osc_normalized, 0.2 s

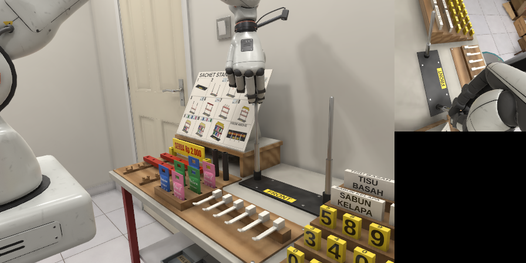R 751 83 269, 33 27 -90, -68 -60 -43, 0, tips 23 60 175, 33 69 176, 8 66 173, -15 61 80, -31 60 72. Base. Camera 89 -515 376, 57 79 -22, 80 -60 -7

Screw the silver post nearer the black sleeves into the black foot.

[-0.002, 0.002, 0.001, 0.000, 0.005, -0.638, 1.00, 0.000, 0.000, 0.000, 0.000, 0.000, 0.000, 0.000, 0.000, 0.000, 0.000, 0.000, 0.000, 0.000, 0.000, 0.000, 0.002, -0.001, -0.001]
